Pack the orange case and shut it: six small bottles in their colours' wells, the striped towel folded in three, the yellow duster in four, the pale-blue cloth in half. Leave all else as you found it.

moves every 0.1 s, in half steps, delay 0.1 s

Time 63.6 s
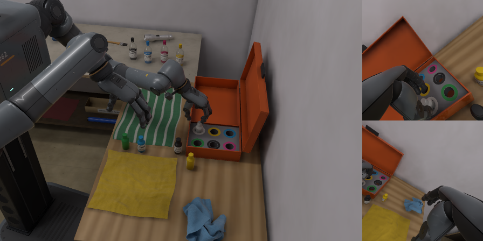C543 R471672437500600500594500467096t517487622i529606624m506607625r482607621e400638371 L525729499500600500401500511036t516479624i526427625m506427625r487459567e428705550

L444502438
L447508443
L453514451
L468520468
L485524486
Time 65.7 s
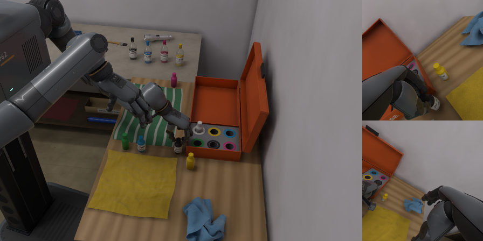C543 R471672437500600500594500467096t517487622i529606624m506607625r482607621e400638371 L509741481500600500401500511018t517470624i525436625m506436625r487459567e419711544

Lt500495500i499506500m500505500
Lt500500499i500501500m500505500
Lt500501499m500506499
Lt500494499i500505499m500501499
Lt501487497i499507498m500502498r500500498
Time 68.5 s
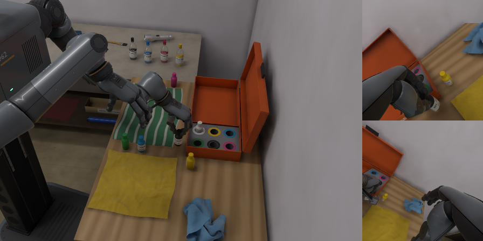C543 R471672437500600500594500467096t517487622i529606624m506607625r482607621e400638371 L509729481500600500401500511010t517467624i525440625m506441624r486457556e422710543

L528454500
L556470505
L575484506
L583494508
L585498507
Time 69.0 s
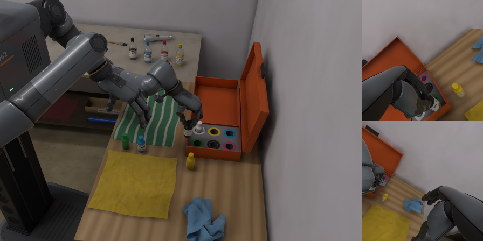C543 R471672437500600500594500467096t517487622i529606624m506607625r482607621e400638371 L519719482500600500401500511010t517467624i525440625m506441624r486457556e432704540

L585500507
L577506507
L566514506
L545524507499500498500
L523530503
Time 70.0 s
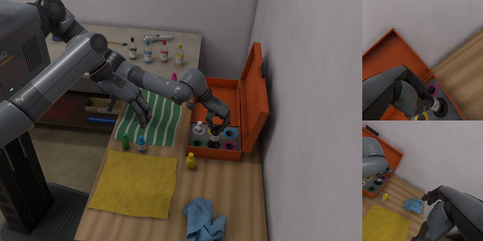C543 R471672437500600500594500467096t517487622i529606624m506607625r482607621e400638371 L544728484500600500401500511010t517467624i525440625m506441624r486457556e444695534

hold
hold
hold
hold
L499504498
L499508498
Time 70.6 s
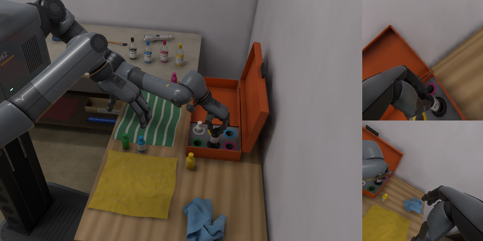C543 R471672437500600500594500467096t517487622i529606624m506607625r482607621e400638371 L544730484500600500401500511010t517467624i525440625m506441624r486457556e443695534

L499512498
L499514498
L500518500
L500518500
L500518500
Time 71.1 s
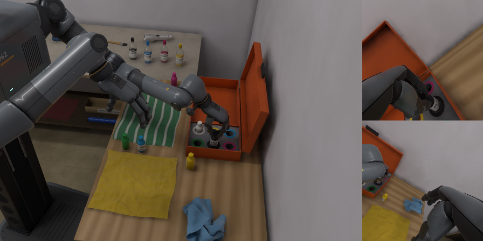C543 R471672437500600500594500467096t517487622i529606624m506607625r482607621e400638371 L544734483500600500401500511010t517467624i525440625m506441624r486457556e443696533

L500518500
L498520501
L498518501
L501514502t501486496i499511496m500504499
L501510502
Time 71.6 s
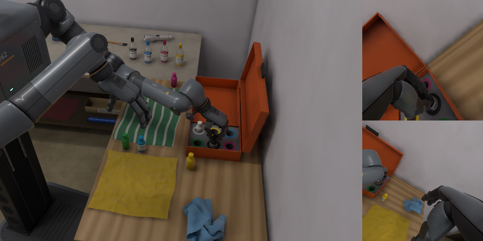C543 R471672437500600500594500467096t517487622i529606624m506607625r482607621e400638371 L544739483500600500401500511010t517467624i525440625m506441624r486457556e442697533

L500504500
hold
hold
Lt501493498i500505498m500502499
Lt501500500i500501500m500501500
Lt500501500i500499500m500499500
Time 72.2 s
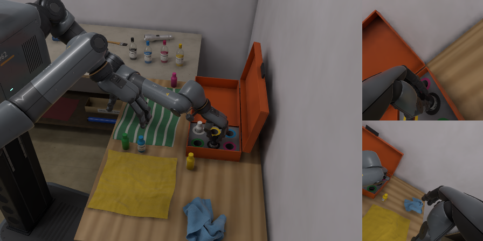C543 R471672437500600500594500467096t517487622i529606624m506607625r482607621e400638371 L544740483500600500401500511011t516468624i525440625m506441625r486457556e442697532

Lt500501500i500498500m500498500
Lt500501500i500498500m500497500
Lt500502500i500497500m500497500
Lt500508500i501492500m500491500r500501504
Lt500510500i501489500m500489500r500503506
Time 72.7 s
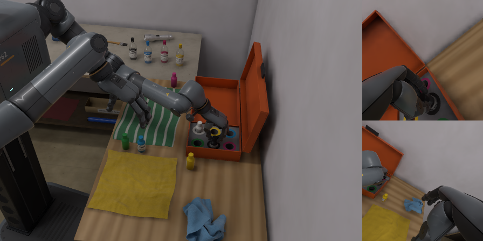C543 R471672437500600500594500467096t517487622i529606624m506607625r482607621e400638371 L544740483500600500401500511017t516471624i525437625m506437625r486457556e442697532

Lt501507500r500502507
Li500496500r500501506
Lr500500504
Lr500500503
hold
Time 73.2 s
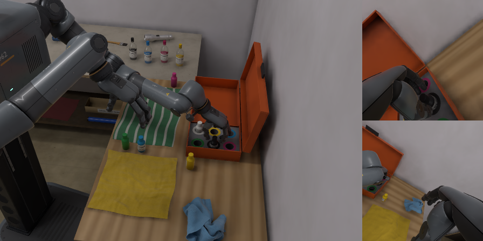C543 R471672437500600500594500467096t517487622i529606624m506607625r482607621e400638371 L544740483500600500401500511036t517479624i526427625m506427625r487460566e442697532

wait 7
L500492500
L500480500
L499468498
L496462498
L487460489
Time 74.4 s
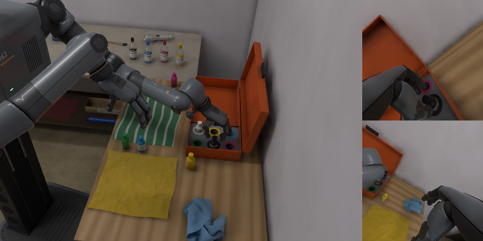C543 R471672437500600500594500467096t517487622i529606624m506607625r482607621e400638371 L544737483500600500401500512036t517479624i526427625m506427625r487460566e442696533

L476464477
L458480459
L444494449e480518493
L437500442e477520492
L438502443
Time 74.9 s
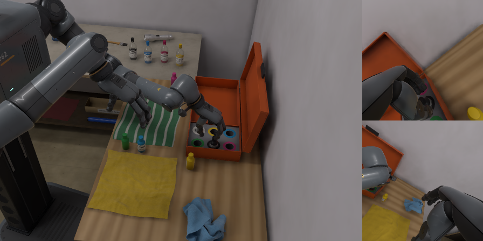C543 R471672437500600500594500467096t517487622i529606624m506607625r482607621e400638371 L535729475500600500401500511036t517479624i526427625m506427625r487460566e439699532

L442506446
L447514452e483510491
L463520468e495504503
L483524487e500500509
L495528496
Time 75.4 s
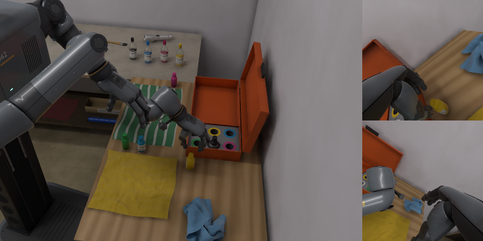C543 R471672437500600500594500467096t517487622i529606624m506607625r482607621e400638371 L521732462501600500401501511036t517479624i526427625m506427625r487460566e435702530

L500528500
L498526501
L498526501
L500522500
L500514500
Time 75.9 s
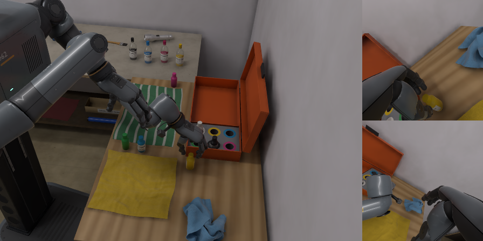C543 R471672437500600500594500467096t517487622i529606624m506607625r482607621e400638371 L520740462500600500401500511036t517479624i526427625m506427625r487460566e434703530

L500508500
hold
hold
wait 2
Lt500496500i499506500m500503500
Lt500494500i499508500m500506500
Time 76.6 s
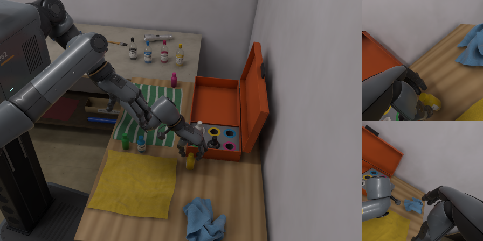C543 R471672437500600500594500467096t517487622i529606624m506607625r482607621e400638371 L520742462500600500401500511036t517479624i526427625m506427625r487460566e433704530

Lt500494500i499508500
Lt500495499i499508499m500506499
Lt500495499i499508499m500506499
Lt500496500i499507500m500505500
Li499506500m500504500
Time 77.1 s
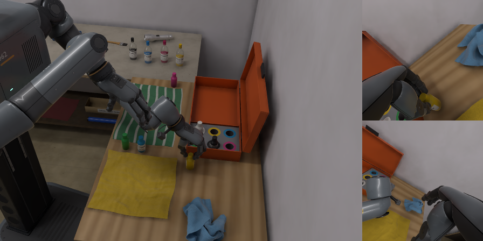C543 R471672437500600500594500467096t517487622i529606624m506607625r482607621e400638371 L520742462500600500401500511018t517472623i525439625m506435624r487460566e433704530

Lt500502500i500500499m500504500
Li500499499m500505500
Lm500505500
Lm500505500
Lm500505500
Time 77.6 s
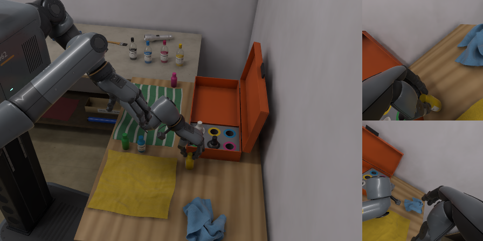C543 R471672437500600500594500467096t517487622i529606624m506607625r482607621e400638371 L520742462500600500401500511015t517473623i525440625m506443625r487460566e433704530

Lm500505500
Lt500495499i500502499m500501499
Lt500492498i500503499r500500497
hold
Lt501493499i500503499m500503498r500500497
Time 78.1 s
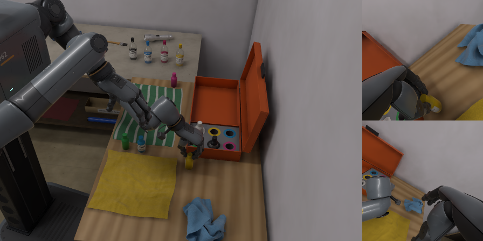C543 R471672437500600500594500467096t517487622i529606624m506607625r482607621e400638371 L520742462500600500401500511012t517472623i525441624m506445625r487460566e433704530

Lt501493499i500504499m500505498r500500497
Lt501492499i500505499r500500497
Lr500500497
Lr500500497
hold
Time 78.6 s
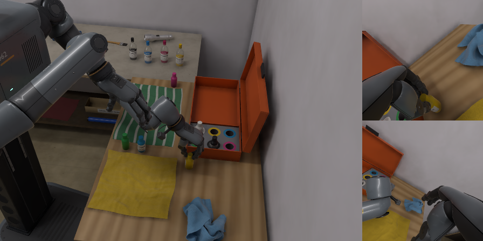C543 R471672437500600500594500467096t517487622i529606624m506607625r482607621e400638371 L520742462500600500401500511011t517471623i525441624m506445624r487460561e433704530

Lr500499498
hold
hold
Lr500499499
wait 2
L500488500
L500476500
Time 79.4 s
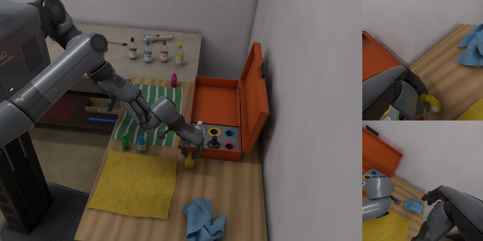C543 R471672437500600500594500467096t517487622i529606624m506607625r482607621e400638371 L520741462500600500401500511011t517471624i525441625m506445624r487458557e433704530

L500460500
L500450500
L500446500
L500446500
L501448502
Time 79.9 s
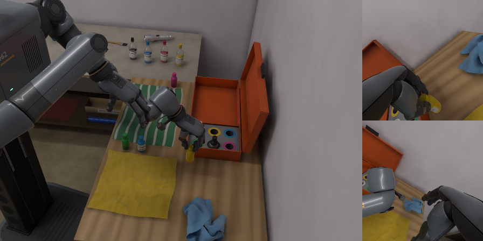C543 R471672437500600500594500467096t517487622i529606624m506607625r482607621e400638371 L520730462500600500401500511011t517471624i525441625m506445624r487458557e435702530

L507448508
L518458527
L528472546e518488524
L538484559
L543494568
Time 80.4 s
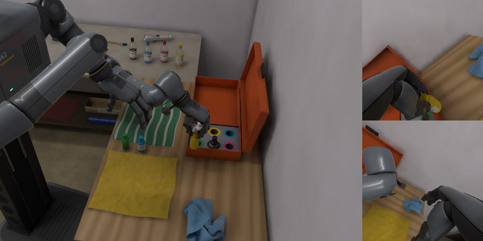C543 R471672437500600500594500467096t517487622i529606624m506607625r482607621e400638371 L524719469500600500401500511011t517471624i525441625m506445624r487458557e439700532

L544500569
L543500568
L543498568
L541498569
L543498568
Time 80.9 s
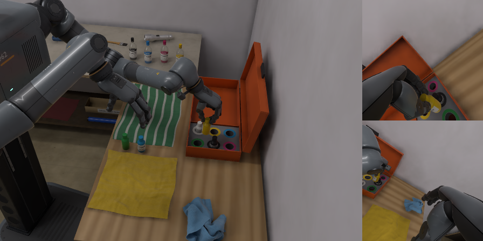C543 R471672437500600500594500467096t517487622i529606624m506607625r482607621e400638371 L537719487500600500401500511011t517471624i525441625m506445624r487458557e441697540

L542502566
L533512555
L523522540
L513528523t501490497i500506498r500499499
L505530509t501492498
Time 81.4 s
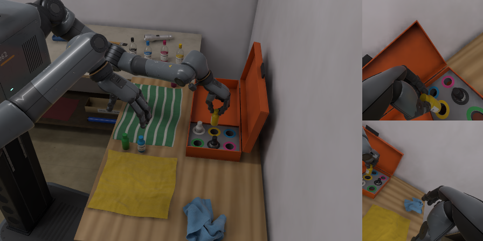C543 R471672437500600500594500467096t517487622i529606624m506607625r482607621e400638371 L546722502500600500401500512011t517471624i525441625m506445624r487458557e443694545

L500532500
L499530498
L498524501
L498518501
hold
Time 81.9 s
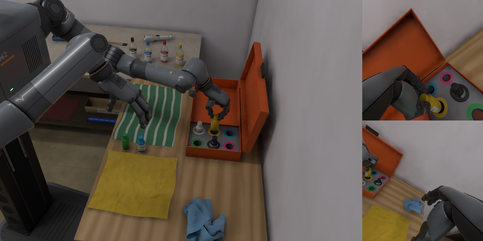C543 R471672437500600500594500467096t517487622i529606624m506607625r482607621e400638371 L546729502500600500401500512010t517470623i525441624m506445624r486457556e442696545

L500502500
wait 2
L499502498
L501506497
L501512497
L502514499
